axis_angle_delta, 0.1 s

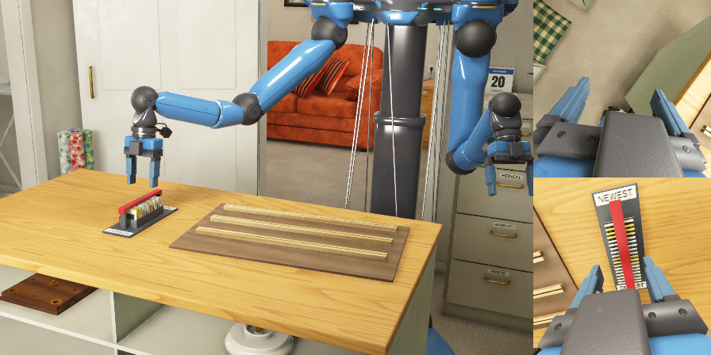R 576 -616 117, 13 -2 -99, -10 -100 0, 62. L 411 343 147, 44 17 -88, 36 -93 0, 94. Base. Camera 1997 205 629, -91 -29 -30, -31 95 1

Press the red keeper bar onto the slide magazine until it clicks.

right position: -1.7 1.8 3.2; rotation: 0.66 0.72 0.23 0.3
left position: 0.0 0.0 0.0
base: 0.0 0.0 0.0
